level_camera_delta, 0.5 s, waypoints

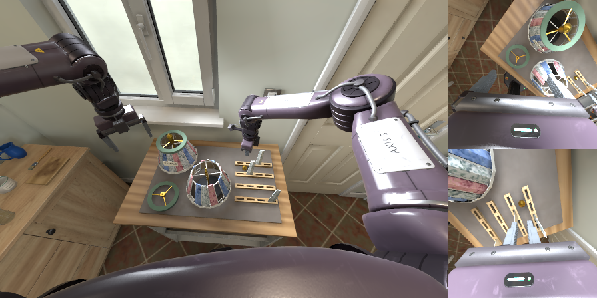R 122 599 463, 7 100 6, 34 -8 94, 20. L -332 407 365, 0 100 0, 81 0 58, 110. Base. Camera 807, 0 78 62, 100 0 0

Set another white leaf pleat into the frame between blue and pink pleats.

R585522539492469507500 L500500500500500500500
